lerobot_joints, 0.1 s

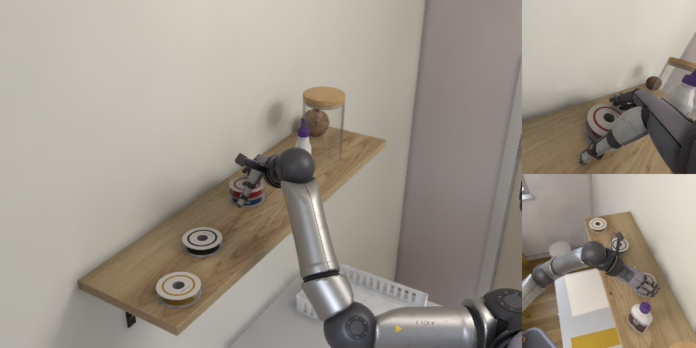R joints 89 -12 -137 85 -77 78 -143, 543 -437 34, 58 -21 -79, -11 -98 19, 81, tips 11 -15 102, 18 90 104, 3 91 105, -11 93 101. Torso joints 793. Camera 467 698 663, 3 -88 -47, -100 -3 -1
{"j1.pos": 89.4, "j2.pos": -11.6, "j3.pos": -137.3, "j4.pos": 85.4, "j5.pos": -76.6, "j6.pos": 78.3, "j7.pos": -142.7, "grip.pos": 100, "thumb_x.pos": 11.4, "thumb_y.pos": -14.5, "thumb_z.pos": 101.5, "index_x.pos": 17.7, "index_y.pos": 90.4, "index_z.pos": 103.7, "middle_x.pos": 3.3, "middle_y.pos": 91.0, "middle_z.pos": 105.4, "ring_x.pos": -11.0, "ring_y.pos": 92.6, "ring_z.pos": 101.5, "t1.pos": 792.6}

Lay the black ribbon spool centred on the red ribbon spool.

{"j1.pos": 90.0, "j2.pos": -11.3, "j3.pos": -137.4, "j4.pos": 84.6, "j5.pos": -76.8, "j6.pos": 78.6, "j7.pos": -142.6, "grip.pos": 100, "thumb_x.pos": 12.0, "thumb_y.pos": -13.6, "thumb_z.pos": 102.2, "index_x.pos": 17.8, "index_y.pos": 90.0, "index_z.pos": 104.3, "middle_x.pos": 3.3, "middle_y.pos": 90.6, "middle_z.pos": 105.3, "ring_x.pos": -11.5, "ring_y.pos": 92.3, "ring_z.pos": 101.4, "t1.pos": 792.6}
